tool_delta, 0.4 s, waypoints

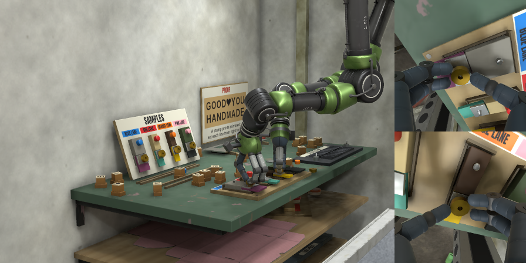R 251 401 1721, 1 100 7, 15 -7 99, 23, tips 0 -21 128, 12 18 130, -12 20 130. L 146 399 1571, 3 100 -6, -45 7 89, 23, tips 0 21 129, 12 -18 130, -12 -20 131. Base. Camera 435, 0 16 99, 100 1 0

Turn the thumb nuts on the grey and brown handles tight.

R500498498502504422496t500499501i500495500m500495500 L500500500499493381501t500500501i500499501m500500500 B500500500
